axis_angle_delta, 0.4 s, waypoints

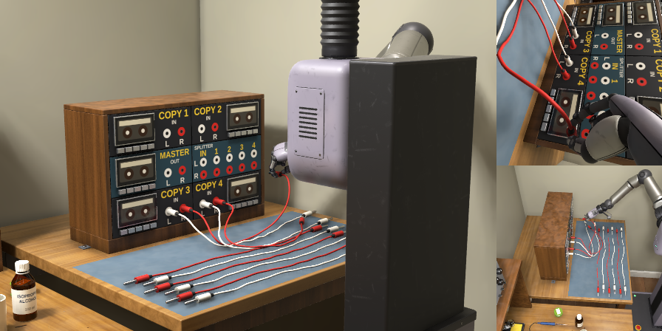R 537 -359 940, 56 -33 -76, 64 76 14, 0, tips 8 32 102, 20 49 104, 5 38 53, -9 36 46. Base. Camera -802 1023 1334, 71 -68 -19, -69 -72 0

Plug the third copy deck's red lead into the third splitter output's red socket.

position: -0.6 1.8 2.3; rotation: 0.06 -0.13 0.99 23.3; gripper: 0.0; thumb: 0.9 0.6 -0.1; index: -0.5 -0.8 -0.3; middle: 0.0 -0.1 0.1; ring: 0.0 0.0 0.0
base: 0.0 0.0 0.0
